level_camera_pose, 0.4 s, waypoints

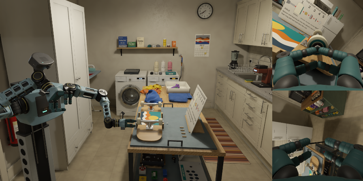R -344 346 935, 70 61 -37, -67 74 -6, 30, tips 19 -23 109, 19 23 109, -19 23 109, -19 -23 109. L 0 647 1410, 100 0 -9, -8 -51 -86, 3, tips 19 9 109, 19 -10 109, -19 -5 107, -19 5 107. Base. Camera 738, 0 26 96, 100 1 0
R414586484570561463433574494030t500500500i500500500m500500500r500500500 L500662603600500491492449414003t500500500i500500500m500500500r500500500 B500500500

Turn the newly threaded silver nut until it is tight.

Rm500500501 L500663605600501491491502400000t500492495i500512492m500508494r500492494
